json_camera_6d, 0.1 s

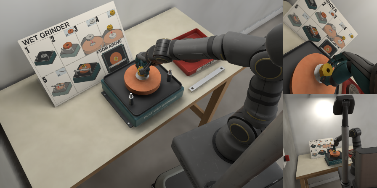R 6 -93 961, -1 59 81, -51 -70 51, 33, tips 13 16 104, 20 61 105, 6 61 105. Base. Camera 881, 2 -58 -81
{"arm": {"position": [0.006, -0.093, 0.961], "rotation": [-0.862, 0.407, -0.304, -0.508, -0.698, 0.505], "gripper": 0.033, "thumb": [0.013, 0.016, 0.104], "index": [0.020, 0.061, 0.105], "middle": [0.006, 0.061, 0.105]}, "base": [0.000, 0.000, 0.000]}

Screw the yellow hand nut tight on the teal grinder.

{"arm": {"position": [0.005, -0.092, 0.961], "rotation": [-0.997, 0.058, -0.054, -0.079, -0.809, 0.582], "gripper": 0.018, "thumb": [0.016, 0.037, 0.099], "index": [0.018, 0.049, 0.103], "middle": [0.005, 0.050, 0.101]}, "base": [0.000, 0.000, 0.000]}
